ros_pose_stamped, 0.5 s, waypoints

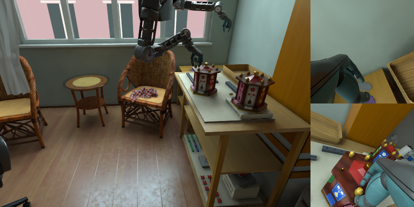R 288 -29 983, 0 0 -100, 96 -27 0, 14, tips 15 26 124, 15 68 125, 7 44 74, -10 40 66. L 500 596 1148, 0 0 -100, -87 -50 0, 14, tips 15 -26 124, 15 -68 126, 6 -44 74, -10 -40 66. Base. Camera 353 -1399 1375, -23 85 -47, 97 26 0
right_pose: {position: {x: 0.2881, y: -0.0285, z: 0.9831}, orientation: {x: -0.796, y: -0.606, z: 0.001, w: 0.002}}
right_gripper: {position: 0.0144}
right_thumb: {thumb_x: 0.0149, thumb_y: 0.0263, thumb_z: 0.1243}
right_index: {index_x: 0.0151, index_y: 0.0676, index_z: 0.1252}
right_middle: {middle_x: 0.0067, middle_y: 0.0437, middle_z: 0.0741}
right_ring: {ring_x: -0.0099, ring_y: 0.0403, ring_z: 0.0657}
left_pose: {position: {x: 0.4998, y: 0.5959, z: 1.1476}, orientation: {x: -0.866, y: 0.500, z: 0.002, w: 0.001}}
left_gripper: {position: 0.0144}
left_thumb: {thumb_x: 0.0150, thumb_y: -0.0263, thumb_z: 0.1243}
left_index: {index_x: 0.0154, index_y: -0.0675, index_z: 0.1256}
left_middle: {middle_x: 0.0063, middle_y: -0.0439, middle_z: 0.0742}
left_ring: {ring_x: -0.0099, ring_y: -0.0399, ring_z: 0.0658}
base: {forward: 0.0000, left: 0.0000, turn_left: 0.000}

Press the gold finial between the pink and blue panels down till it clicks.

right_pose: {position: {x: 0.2872, y: -0.0291, z: 0.9811}, orientation: {x: -0.796, y: -0.606, z: 0.001, w: 0.002}}
right_gripper: {position: 0.0043}
right_thumb: {thumb_x: 0.0150, thumb_y: 0.0335, thumb_z: 0.1243}
right_index: {index_x: 0.0152, index_y: 0.0604, index_z: 0.1253}
right_middle: {middle_x: 0.0066, middle_y: 0.0437, middle_z: 0.0741}
right_ring: {ring_x: -0.0099, ring_y: 0.0402, ring_z: 0.0650}
left_pose: {position: {x: 0.4998, y: 0.5960, z: 1.1474}, orientation: {x: -0.866, y: 0.500, z: 0.002, w: 0.001}}
left_gripper: {position: 0.0138}
left_thumb: {thumb_x: 0.0150, thumb_y: -0.0258, thumb_z: 0.1243}
left_index: {index_x: 0.0153, index_y: -0.0672, index_z: 0.1256}
left_middle: {middle_x: 0.0061, middle_y: -0.0436, middle_z: 0.0737}
left_ring: {ring_x: -0.0099, ring_y: -0.0399, ring_z: 0.0659}
base: {forward: -0.0001, left: 0.0000, turn_left: 0.000}
